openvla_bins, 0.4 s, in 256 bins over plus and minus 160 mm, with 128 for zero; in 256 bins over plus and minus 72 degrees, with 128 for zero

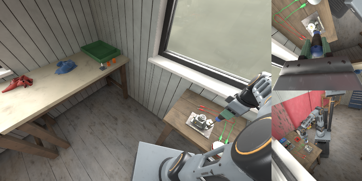R 434 107 475, 0 66 75, -86 38 -33, 31. Base. Head 12 49. Camera 1476, 0 -66 -75

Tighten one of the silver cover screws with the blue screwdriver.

129 127 130 128 69 60 59 128 128 128 128 128
